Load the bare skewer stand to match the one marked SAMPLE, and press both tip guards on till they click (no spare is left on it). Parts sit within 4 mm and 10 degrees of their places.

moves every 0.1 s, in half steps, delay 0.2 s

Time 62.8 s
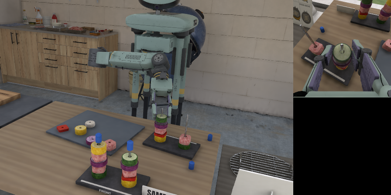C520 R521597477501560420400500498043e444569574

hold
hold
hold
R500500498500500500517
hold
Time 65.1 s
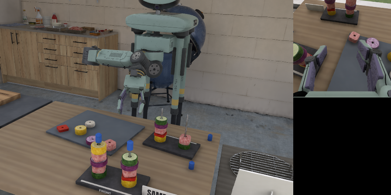C520 R486599482486562422402500518068e431573594

R416532463502516500500
R420532464502514500500
R437526471500510502500
R453520479500506502500
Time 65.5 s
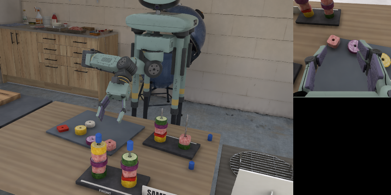C520 R469604476479563425404500528068e430576595

R477512488
R492504497500502500500
hold
R500498500
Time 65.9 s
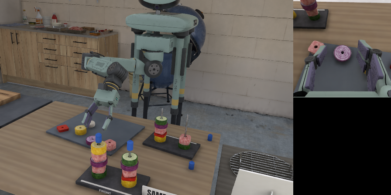C520 R459609471475563427405500532068e430579594

R500502498
R497512494
R497522490498500500500
R495530488
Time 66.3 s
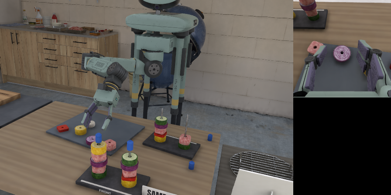C520 R459609471474563427406500533068e430579594

R497534490
R499530492
R499522494
R500514496
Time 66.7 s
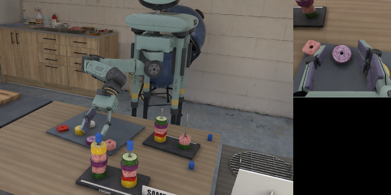C520 R458615469474563426406500533068e430583593

R500510498
R500506498
hold
R500500500
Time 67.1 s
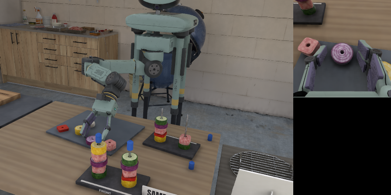C520 R457618468474562426406500533068e430585592

hold
R500500500500500500478
hold
hold
hold
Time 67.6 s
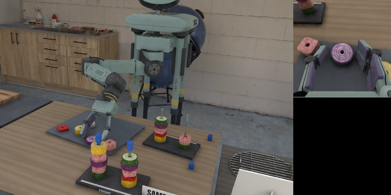C520 R457618468474562426406500533064e430585592

hold
hold
R500496500
R504478500e502478500
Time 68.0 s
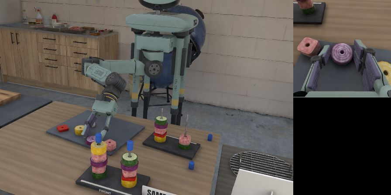C520 R457618468474562426406500533051e430585592

R512458499
R536440498
R560434496
R580438495500502500500
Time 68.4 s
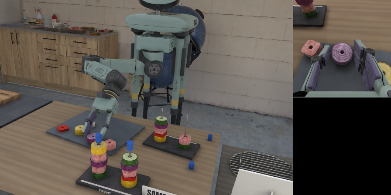C520 R458614468474562426406500533051e431581592

R590444494
R592452496500502500500
R596454496502504500500
R594458498
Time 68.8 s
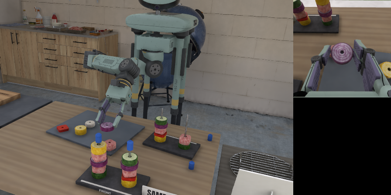C520 R476600466474562426406500534051e438572581

R596458498500502500500
R599460500500502500500
R599462500500504500500
R601464501
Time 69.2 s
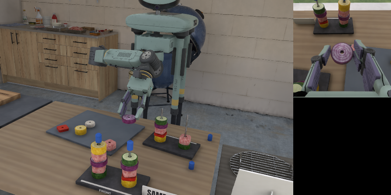C520 R496591466472563428407500536051e449565570

R599468502500502500500
R599472502500502500500
R605474501
R601484501498502500500
